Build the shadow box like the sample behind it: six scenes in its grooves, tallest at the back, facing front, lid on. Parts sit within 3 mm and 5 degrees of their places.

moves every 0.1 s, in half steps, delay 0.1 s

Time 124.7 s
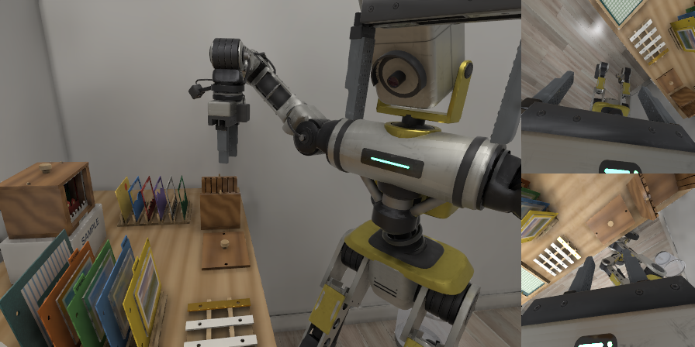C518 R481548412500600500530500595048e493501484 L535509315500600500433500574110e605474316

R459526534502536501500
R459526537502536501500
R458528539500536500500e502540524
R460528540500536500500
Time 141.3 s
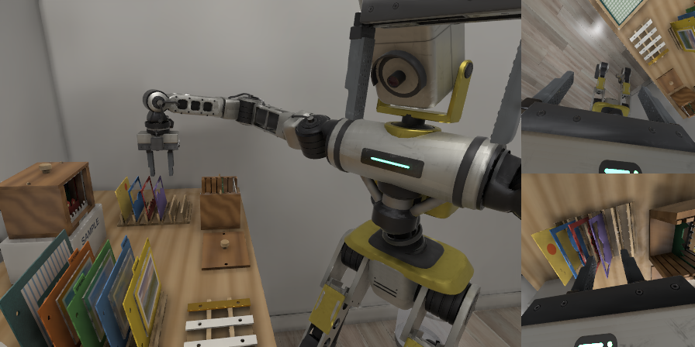C518 R428577461500600500599500516048e491531494 L535509315500600500433500574110e605474316

hold
R500514500
R499532502
R497540500
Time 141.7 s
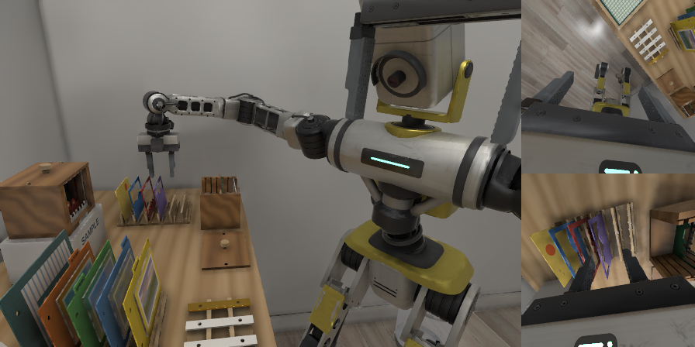C518 R428579461500600500599500516048e491531494 L535509315500600500433500574110e604474316

R497538500
R500526500
hold
R500500500502502501500
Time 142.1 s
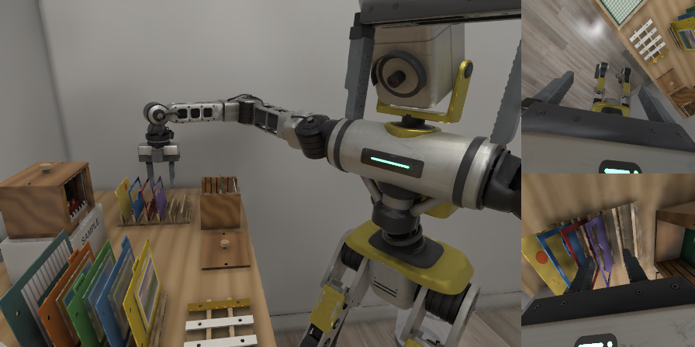C518 R428586461500600500599500516048e491531494 L535509315500600500433500574110e604474316

hold
R500500500500500500500
hold
R500500500500500500460
R500500500500500500460
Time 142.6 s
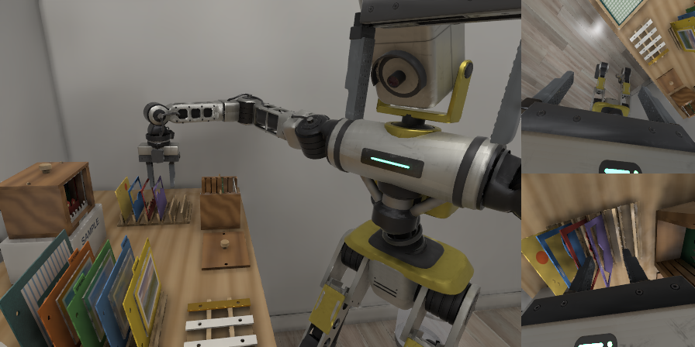C518 R428585461500600500599500516048e491530494 L535509315500600500433500574110e604474316

R500500500500500500460
hold
R500498500
R500482500
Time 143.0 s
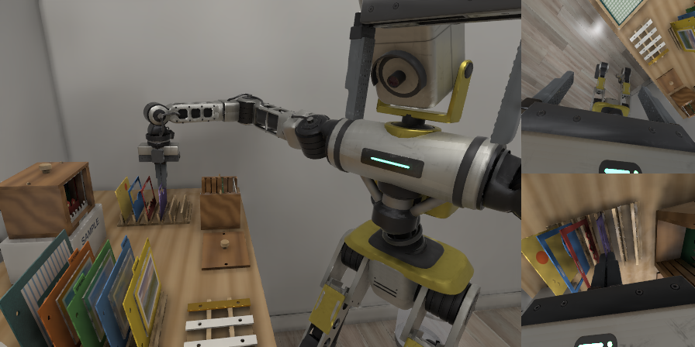C518 R428585461500600500599500516001e491530494 L535509315500600500433500574110e605474316

R500460500
R513438500
R528426499
R550424497
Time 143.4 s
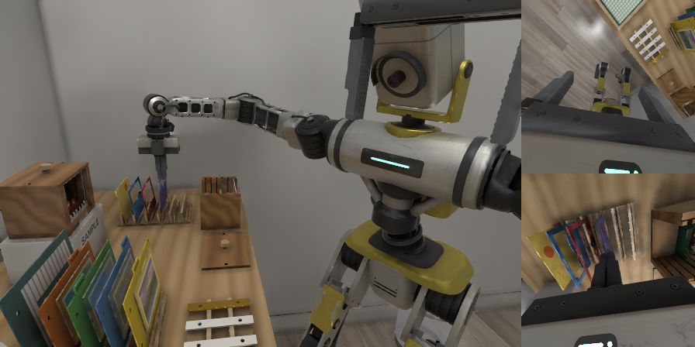C518 R429578461500600500599500516001e492530495 L535509315500600500433500574110e605474316

R569432495e539484525
R582442494e551478529
R589452495498500499500e567454528
R592464494e575444524
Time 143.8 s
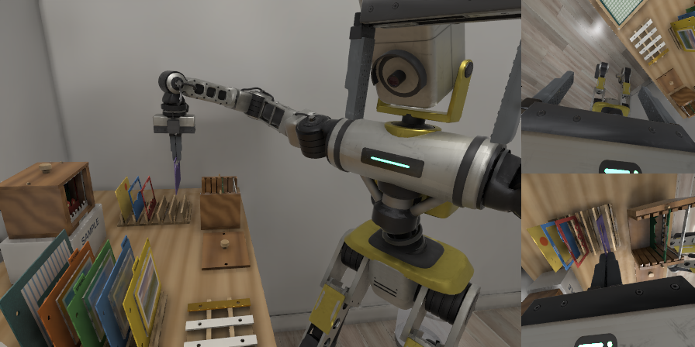C518 R443562460499600500599501516001e500526500 L535509315500600500433500574110e604474316

R590476493
R576490495
R555500497
R530502497
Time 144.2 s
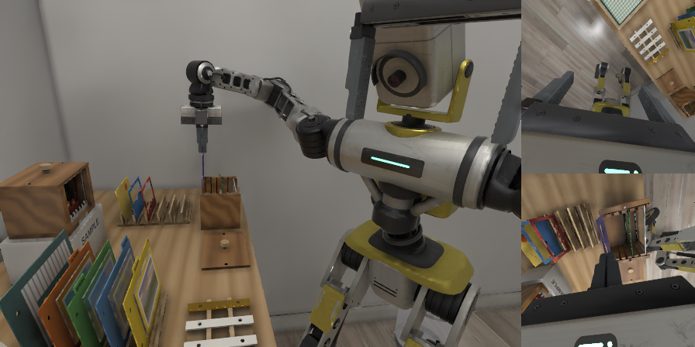C518 R463557459499600500599501516001e517517505 L535509315500600500433500574110e604474316

R511502498
hold
hold
R498514499
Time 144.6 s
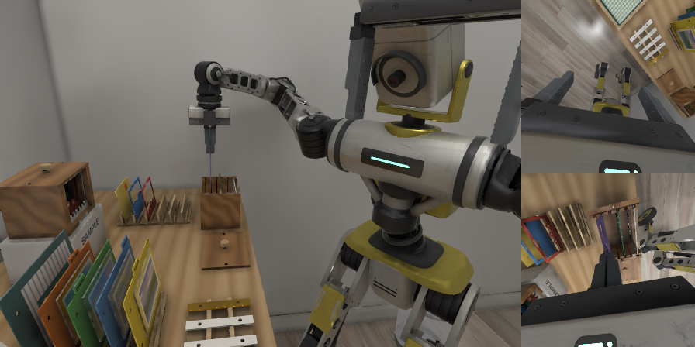C518 R465557458500600500599500516001e519517505 L535509315500600500433500574110e605474316

R498528499501500498500
R498536499
R500542500
R500560500
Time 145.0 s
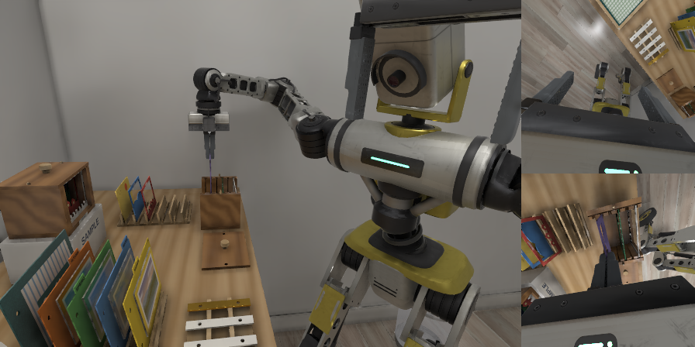C518 R465562458501600500599499516001e518517505 L535509315500600500433500574110e605474316

R500576500
R500580500
R500574500
R500556500
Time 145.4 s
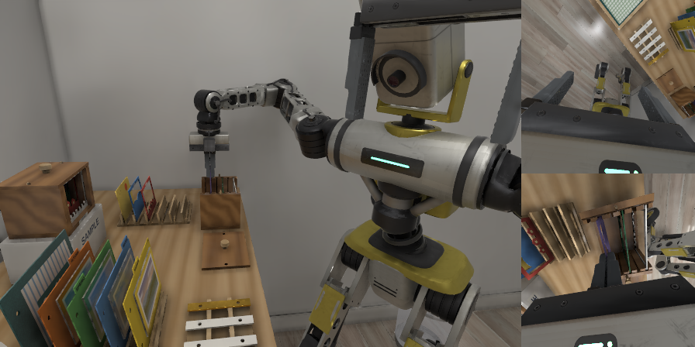C518 R465577458501600500599499516001e519518505 L535509315500600500433500574110e605474316

R500534500
R500514500
R500504500
hold
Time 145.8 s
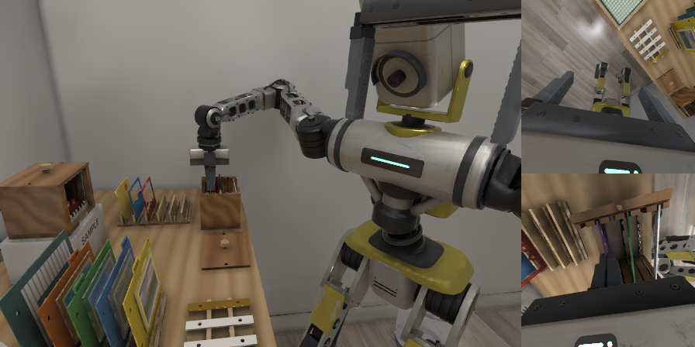C518 R465586458500600500599500516001e518518505 L535509315500600500433500574110e605474316

hold
R500500500
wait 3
R500500500500500500510
R500500500500500500509
hold
